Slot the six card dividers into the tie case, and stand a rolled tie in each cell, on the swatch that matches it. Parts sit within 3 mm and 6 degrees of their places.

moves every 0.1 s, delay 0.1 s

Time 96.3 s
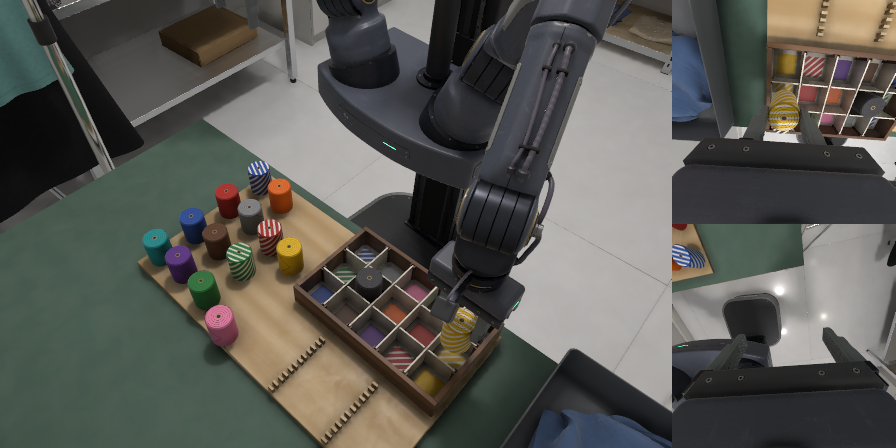C549 R449632507500600500434500575110e501550561 L543663342500600500428500570044e572559398

L501511501
L501520501
L500527501
L500527501
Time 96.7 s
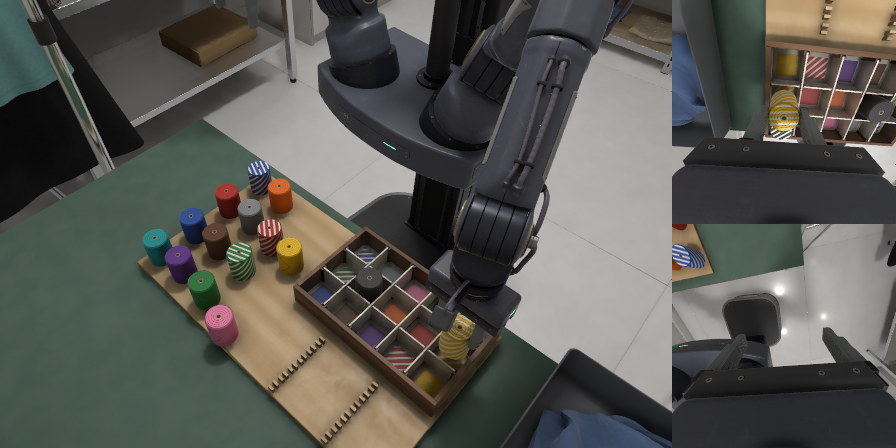C549 R449632507500600500434500575110e501550561 L543672342500600500428500570044e570562395

L501521501
L501514501
L501508501500500500513
L500504501
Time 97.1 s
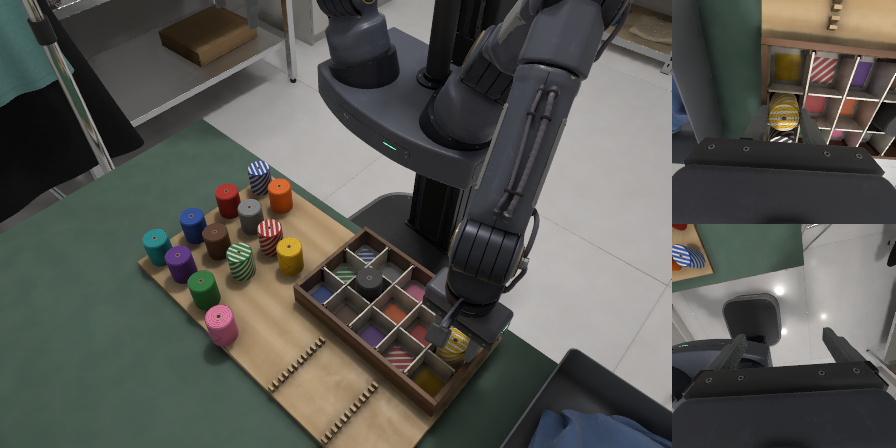C549 R449632507500600500434500575110e501550562 L543679342500600500428500570044e568565391

hold
hold
hold
hold
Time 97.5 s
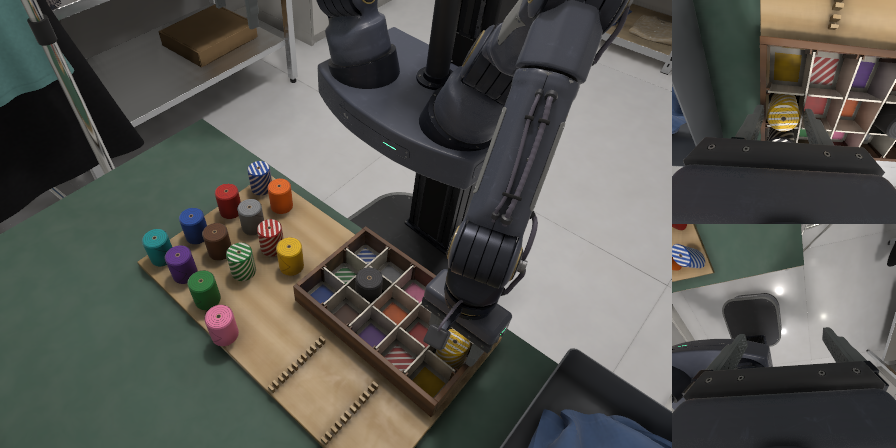C549 R449632507500600500434500575110e501550561 L543679342500600500428500570057e568565391

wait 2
L501492500
L499485501
L493481502
L485481503
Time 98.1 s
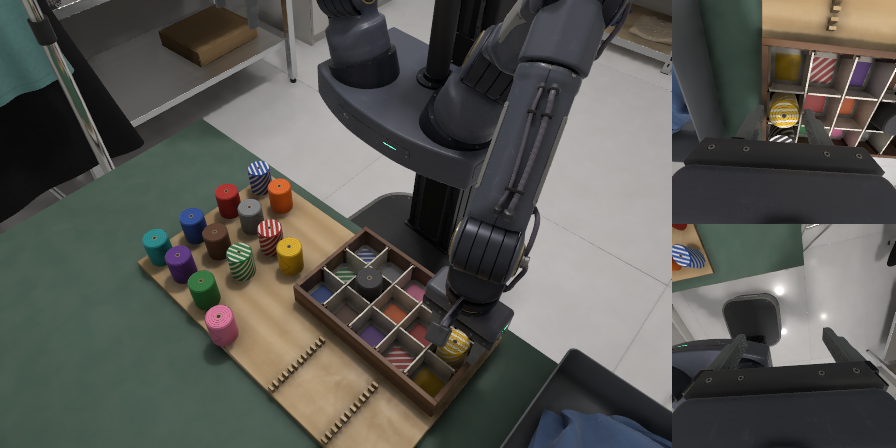C549 R449632507500600500434500575110e501550562 L543675342500600500428500570057e569563394

L470484504
L457491506
L449495507
L448498507
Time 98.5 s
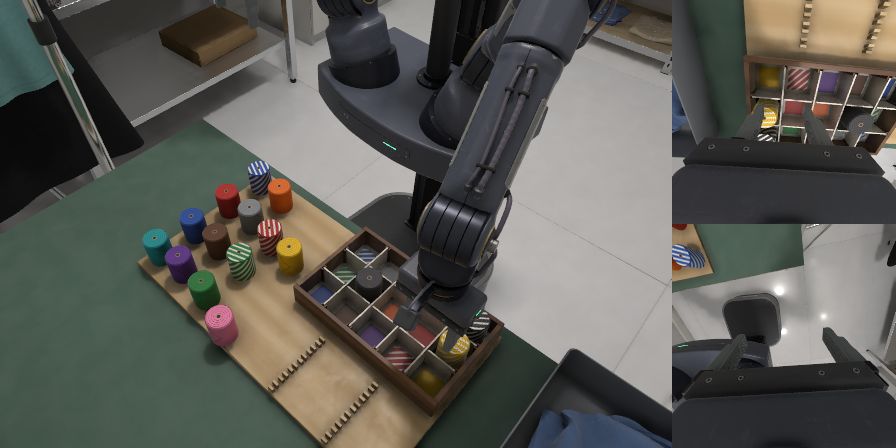C549 R449632507500600500434500575110e501550561 L528670344500600500428500570057e561563394

L447499508
L447499508
L447499508
L447500507
